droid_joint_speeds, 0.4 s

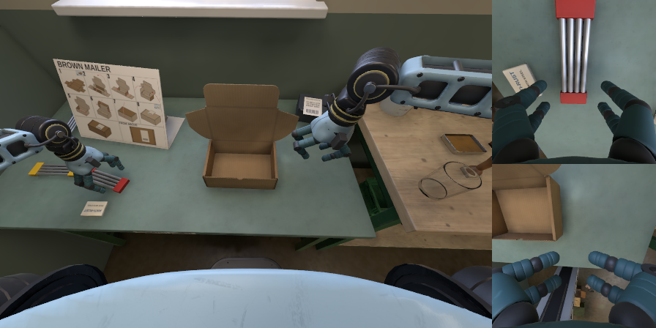R joints 121 58 -117 123 -73 74 -28, 396 -174 202, 0 14 -99, -5 -99 -14, 33, tips 19 -25 109, 19 25 109, -19 25 109, -19 -25 110. L joints 102 84 -122 96 -91 70 -5, 411 474 54, 0 0 -100, 95 -31 -1, 76, tips 18 46 131, 19 -46 131, -19 -46 131, -19 46 131. Torso joints 697. Base. Head 0 57. Camera 123 1 584, 54 0 -84, 0 -100 0

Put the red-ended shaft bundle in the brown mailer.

[0.00, 0.00, 0.00, 0.00, 0.00, 0.00, 0.00, 0.70, 0.000, 0.000, 0.000, 0.000, 0.000, 0.000, 0.000, 0.000, 0.000, 0.000, 0.000, 0.000, -0.17, -0.10, -0.04, -0.08, 0.00, -0.22, 0.03, 0.32, 0.000, 0.000, 0.000, 0.000, 0.000, 0.000, 0.000, 0.000, 0.000, 0.000, 0.000, 0.000, 0.000, 0.000, 0.000, 0.000, 0.00, 0.00]
